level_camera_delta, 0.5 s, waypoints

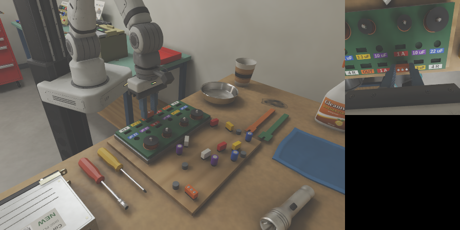R -64 375 578, 0 100 0, -69 0 -73, 29. Camera 443, 1 55 83, 100 -2 0

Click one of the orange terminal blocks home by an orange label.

R502513500500500500472
